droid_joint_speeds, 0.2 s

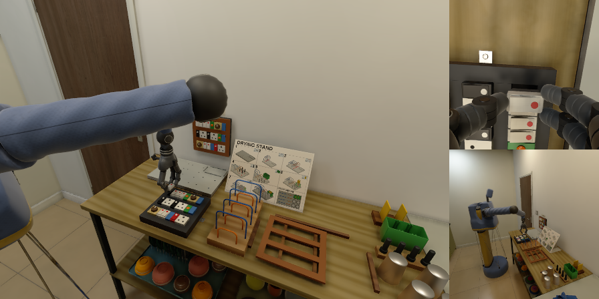R joints 102 34 -117 114 -68 1 150, 671 -148 88, -1 0 -100, 95 31 -1, 38, tips 0 -30 176, 15 29 178, -15 31 178. Torso joints 783. Base. Camera 168 -915 738, 69 57 -45, 65 -76 2

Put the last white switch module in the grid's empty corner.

[-0.07, -0.02, -0.02, -0.03, 0.02, -0.05, -0.01, 0.85, 0.000, 0.000, 0.000, 0.000, 0.000, 0.000, 0.000, 0.000, 0.000, 0.000, 0.000, 0.000, 0.00]
